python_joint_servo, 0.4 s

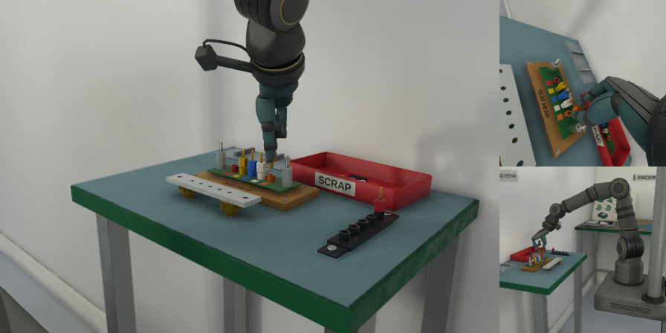R joints 53 11 55 110 13 35 -39, 493 47 62, -5 -3 -100, 87 50 -6, 2, tips 13 30 104, 14 50 105, 6 38 53. Torso joints 385. Base. Camera 39 -319 206, 72 64 -27, 67 -74 0
arm.servo_j([0.919, 0.191, 0.962, 1.913, 0.220, 0.613, -0.677])
arm.gripper.move(0.002)
arm.move_thumb(0.013, 0.030, 0.104)
arm.move_index(0.014, 0.050, 0.105)
arm.move_middle(0.006, 0.038, 0.053)
torso.move(0.385)
base.move(0.000, 0.000, 0.000)

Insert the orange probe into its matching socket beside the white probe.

arm.servo_j([0.929, 0.196, 0.968, 1.930, 0.237, 0.588, -0.698])
arm.gripper.move(0.000)
arm.move_thumb(0.015, 0.039, 0.101)
arm.move_index(0.015, 0.041, 0.102)
arm.move_middle(0.006, 0.038, 0.052)
